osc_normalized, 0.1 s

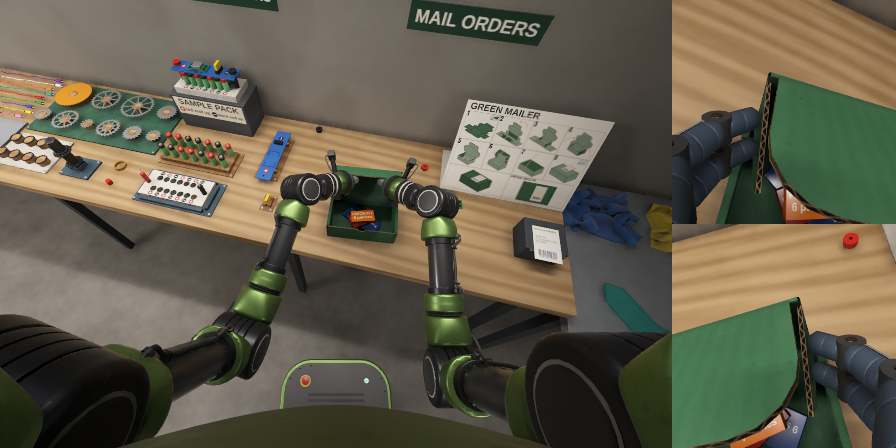R 633 -168 171, 67 -6 -74, -26 -95 -16, 21, tips 0 -13 146, 12 24 147, -12 26 147. L 654 -16 171, 66 -11 -74, 1 -99 16, 20, tips 0 12 146, 12 -24 147, -12 -25 147. Base. Head 0 60. Camera 100 0 878, 50 0 -87, 0 -100 0

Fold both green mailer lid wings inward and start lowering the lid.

[0.000, 0.000, 0.000, 0.000, 0.000, 0.000, 0.76, 0.000, 0.010, 0.000, 0.000, 0.000, 0.000, 0.000, 0.000, 0.000, 0.000, 0.000, 0.000, 0.000, 0.000, 0.000, 0.77, 0.000, -0.010, 0.000, 0.000, 0.000, 0.000, 0.000, 0.000, 0.000, 0.000, 0.000, 0.000, 0.000, 0.000]
